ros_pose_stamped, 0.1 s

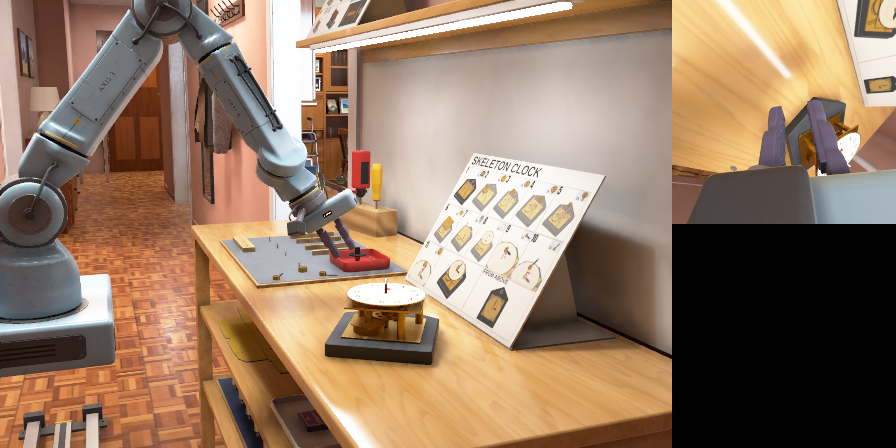R 582 -79 104, 50 -17 -85, 76 -39 52, 21. Base. Camera 180 -1253 387, 32 93 -19, 95 -32 0
pose: {position: {x: 0.5823, y: -0.0793, z: 0.1041}, orientation: {x: 0.816, y: 0.510, z: 0.171, w: 0.213}}
gripper: {position: 0.0210}
base: {forward: 0.0000, left: 0.0000, turn_left: 0.000}

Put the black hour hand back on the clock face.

pose: {position: {x: 0.5875, y: -0.0338, z: 0.0931}, orientation: {x: 0.847, y: 0.497, z: 0.100, w: 0.159}}
base: {forward: 0.0000, left: 0.0001, turn_left: 0.000}
